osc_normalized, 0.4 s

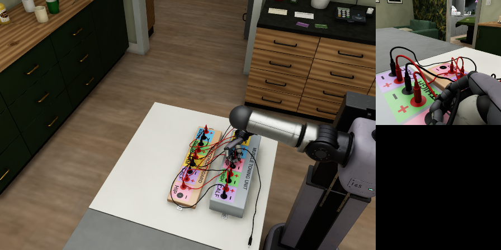R 11 -444 95, 67 37 -64, 53 -85 6, 0, tips 11 34 90, 17 37 91, 6 39 51, -9 36 47. Base. Camera 916 -309 1185, -67 -26 -69, -37 93 1

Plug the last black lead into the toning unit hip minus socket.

[0.006, 0.010, -0.005, 0.000, 0.000, 0.000, 0.99, 0.000, 0.000, 0.000, 0.000, 0.000, 0.000, 0.000, 0.000, 0.000, 0.000, 0.000, 0.000, 0.000, 0.000, 0.000]
